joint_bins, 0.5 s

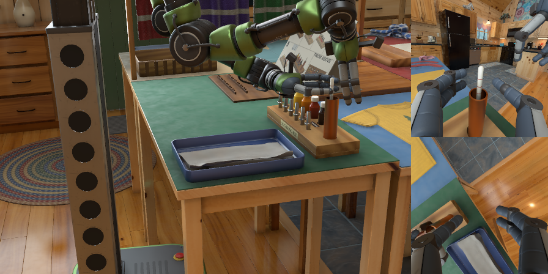R joints 29 15 98 46 -102 93, 562 -382 1017, 22 -1 -98, -36 -93 -7, 59, tips 0 -39 145, 12 37 146, -12 38 146. L joints -37 11 61 111 -39 -29, 565 -219 983, 83 -55 -1, -55 -83 -2, 45, tips 0 32 145, 12 -31 147, -12 -31 147. Torso joints 748. Base. Camera 74 -1561 1389, 10 93 -36, 99 -12 -3

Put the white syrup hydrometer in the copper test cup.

128 128 128 128 128 128 119 128 128 128 128 128 128 128 128 128 127 114 151 118 132 142 101 128 130 128 128 126 128 128 126 128 128 128 128 128
